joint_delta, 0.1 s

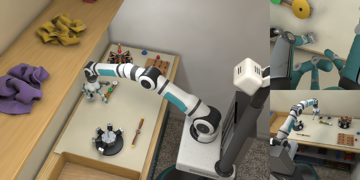R joints 14 61 51 -3 61 -64, 786 -190 113, 11 -8 -99, 62 78 1, 49, tips 0 -33 147, 112 -36 129, 19 26 147, -19 26 147, 20 7 93. Torso joints 729. Base. Camera 180 900 1487, 19 -65 -74, -96 -28 0

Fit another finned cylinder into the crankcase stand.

R510579390500512577501t500499500i500500500m500500500r500500500l500500500
